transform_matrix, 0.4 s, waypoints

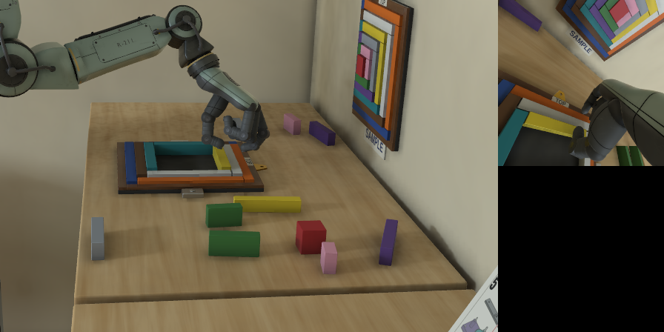R 355 372 41, 8 -22 -97, 89 46 -3, 18, tips 22 30 129, 23 81 131, 8 52 88, -13 48 78. Base. Camera 1295 -821 542, -57 75 -33, 79 61 5
matrix: -0.457 0.886 0.079 0.355 0.860 0.462 -0.216 0.372 -0.228 -0.031 -0.973 0.041; gripper: 0.018; thumb: 0.022 0.030 0.129; index: 0.023 0.081 0.131; middle: 0.008 0.052 0.088; ring: -0.013 0.048 0.078
base: 0.000 0.000 0.000

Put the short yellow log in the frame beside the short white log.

matrix: -0.073 0.997 -0.009 0.409 0.989 0.071 -0.126 0.341 -0.125 -0.018 -0.992 0.043; thumb: 0.022 0.031 0.128; middle: 0.008 0.052 0.089; ring: -0.013 0.049 0.080
